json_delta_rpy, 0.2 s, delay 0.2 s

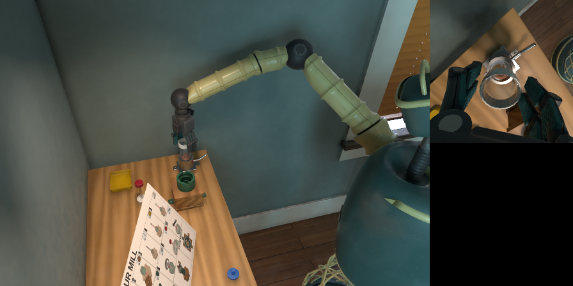R 880 -128 136, 1 0 -100, -95 30 -1, 72. Base. Camera 294 883 1099, 31 -71 -64, -92 -40 0

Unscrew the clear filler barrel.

{"arm": {"position": {"x": 0.4, "y": -0.1, "z": -0.4}, "rotation": {"roll": 0.0, "pitch": 0.2, "yaw": 0.6}, "grip": 0.39}}
